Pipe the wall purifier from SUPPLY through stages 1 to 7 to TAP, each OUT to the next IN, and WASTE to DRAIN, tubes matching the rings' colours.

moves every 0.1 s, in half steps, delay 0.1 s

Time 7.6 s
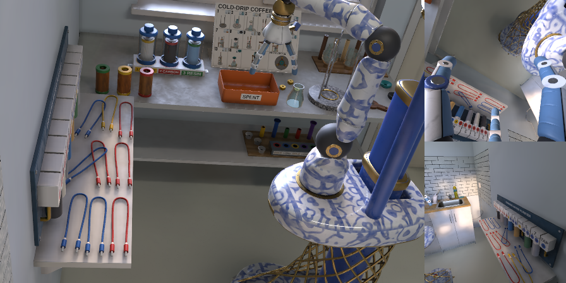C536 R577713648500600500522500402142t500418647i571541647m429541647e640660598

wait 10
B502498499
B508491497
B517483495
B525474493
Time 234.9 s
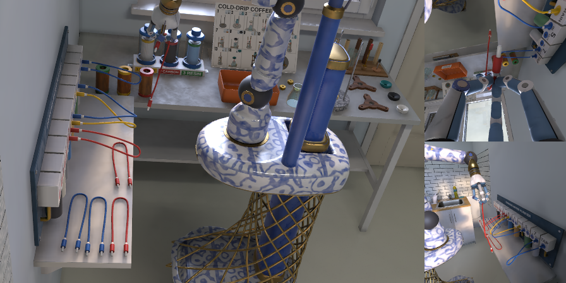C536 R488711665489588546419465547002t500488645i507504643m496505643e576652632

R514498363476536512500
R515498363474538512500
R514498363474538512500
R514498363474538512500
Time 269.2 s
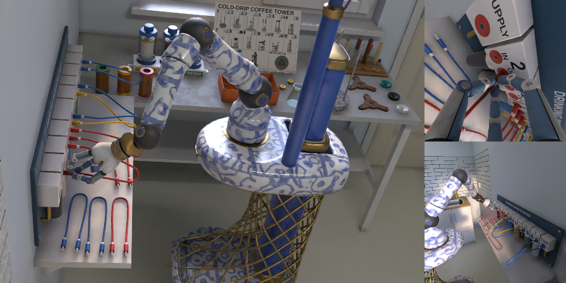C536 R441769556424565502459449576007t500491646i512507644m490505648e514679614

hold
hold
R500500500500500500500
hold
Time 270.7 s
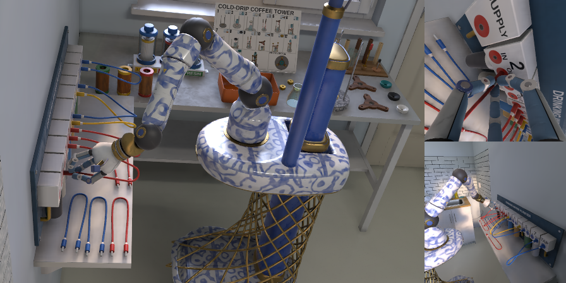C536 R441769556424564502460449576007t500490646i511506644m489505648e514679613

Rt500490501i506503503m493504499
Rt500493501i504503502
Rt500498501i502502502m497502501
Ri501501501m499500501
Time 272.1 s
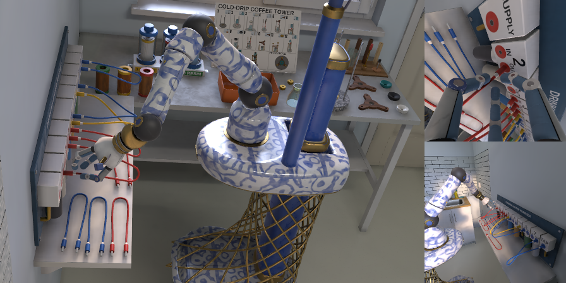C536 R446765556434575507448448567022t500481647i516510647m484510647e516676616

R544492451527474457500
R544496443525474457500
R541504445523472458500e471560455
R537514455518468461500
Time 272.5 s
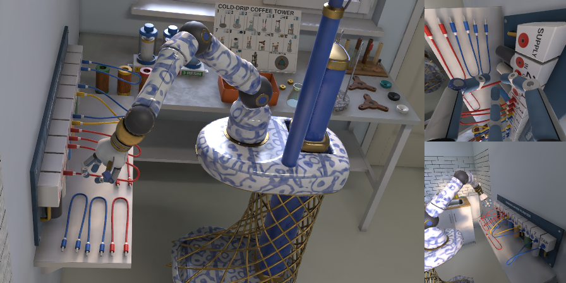C536 R456762547458590514422457546022t500481647i516510647m484510647e512682611

R527526465510466463500
R515538478500464465500
R508552490492462467500
R500562500486460468500
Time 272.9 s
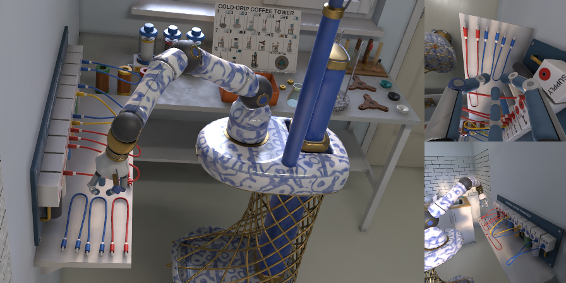C536 R463768539481597513405478521022t500481647i516510647m484510647e506694605

R499574502485464473500
R499592502489474478500e462560521
R500600500492484485500e468564512
R500596502
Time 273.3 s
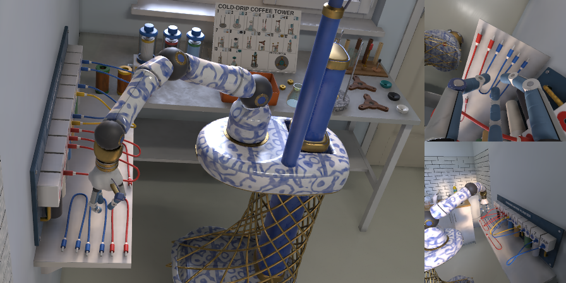C536 R464784538499600502400499497022t500481647i516510647m484510647e498704609

R502580501
R502558500
R500536500
R500518500
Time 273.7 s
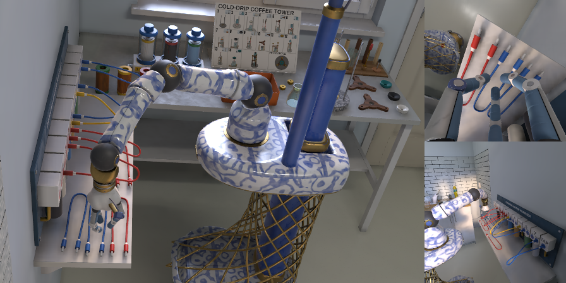C536 R464801538502600501400502494022t500481647i516510647m484510647e495713609

R500508500500498500500
hold
hold
R500498502
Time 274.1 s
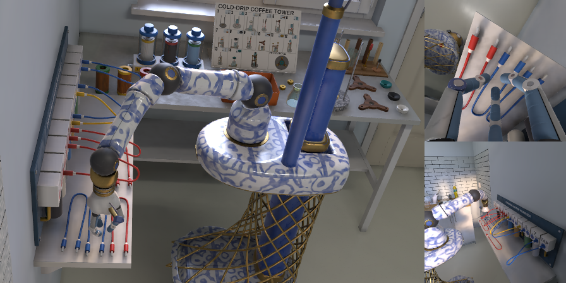C536 R464804538502600501400502493022t500481647i516510647m484510647e495715608

hold
hold
R500508500
R500516500499502502500
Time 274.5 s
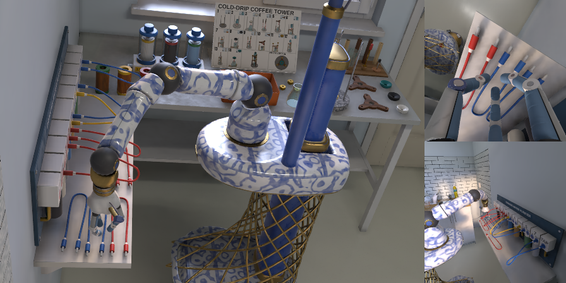C536 R464804539502600501400502493022t500481647i516510647m484510647e495714609

R500522500
R500524500499500502500
R500524500
R500522500
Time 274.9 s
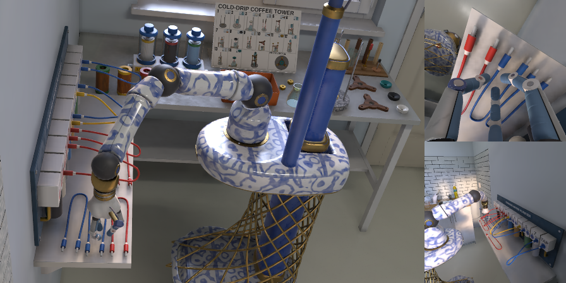C536 R464809538500600500400500494022t500481647i516510647m484510647e494716608

R500518500
R500514500t500503500i498498500m502498500
R500512500t500505498i494496497m506496497
R500512500t500502500i498499500m502499500e497512503
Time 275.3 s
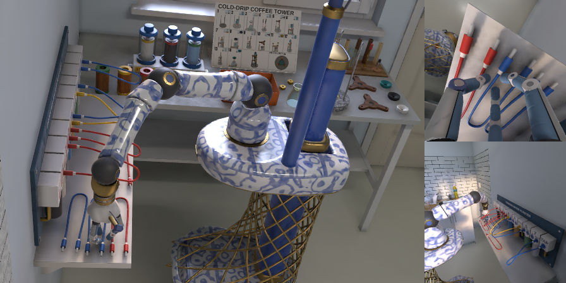C536 R464813538500600500400500494020t500483647i515509647m485509647e494718608

Rt500505498i494496497m507496497
Rt500509496i489493494m512493494
Rt500507497i491495495m509495495
Rt500511495i487492492m513492492
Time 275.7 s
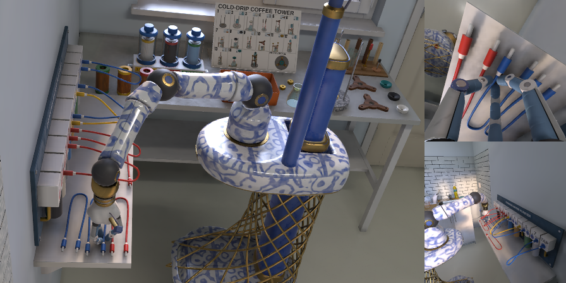C536 R464814538500600500400500494007t500487645i509505644m492505644e494720608

Rt500516491i482489487m518489487
R498502500i483489488
hold
Rm514489489
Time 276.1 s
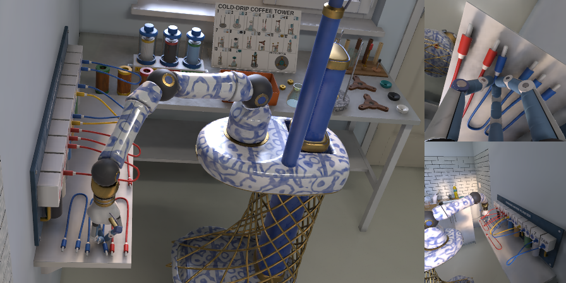C536 R464814538500600500400500494002t500488644i507505643m496505643e494720608

hold
hold
R501476498
R501444494
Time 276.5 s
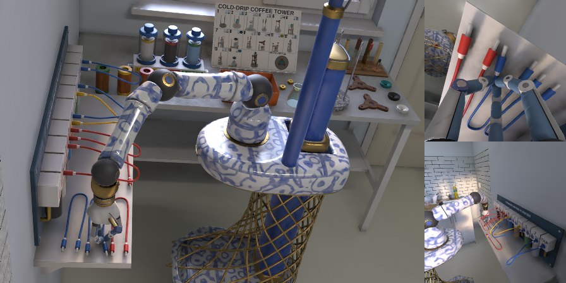C536 R464814538500600500400500494002t500488644i507505643m496505643e494720608

R502404489
R502376483500502500500e517446502
R504362483e520444499
R503360485498504500500e521446495
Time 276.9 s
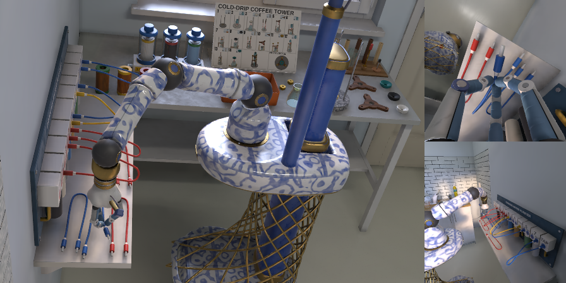C536 R464792536500600499400500494002t500488644i507504643m496505643e496710608

R503358487496510499500e524446498
R504360493493516497500e525450500
R503360495491518498500e525452502
R501362498491520498500e526458498
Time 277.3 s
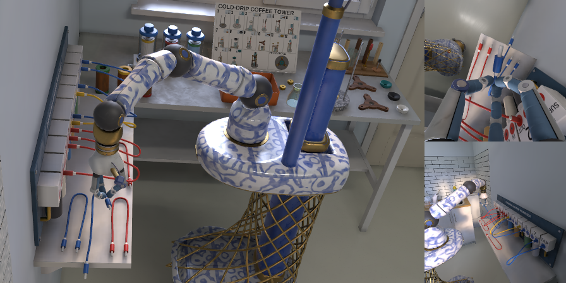C536 R465762533500600495400500503002t500488645i507504643m496505643e501699609

R502362500491522498500e528462489
R504360499491522498500e532470480
R504360499489524498500
R506368501489524498500
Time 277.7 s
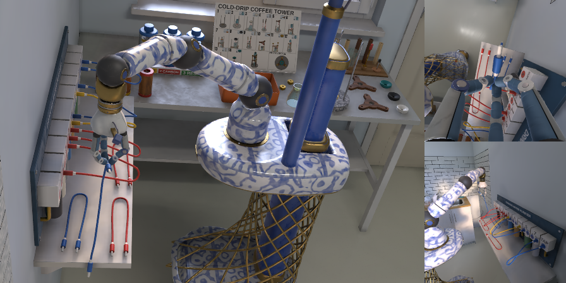C536 R465735533500599489401502516002t500488645i507504643m496505643e507690607

R524390515489524498500
R546420528491524498500
R562454547491522498500
R569488550491520498500e527424625
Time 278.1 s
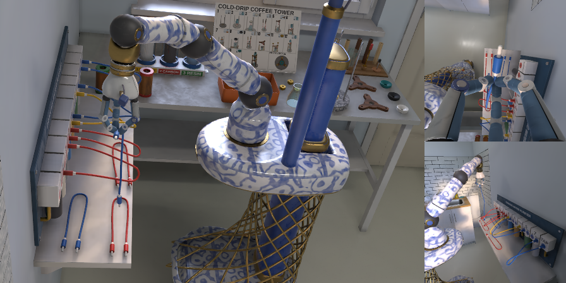C536 R472710537498598481406505535002t500488645i507504643m496505643e514681609

R561504543493516497500e529444600
R544504529495510497500e527466562
R522502513498506499500e515484527
Re504496509
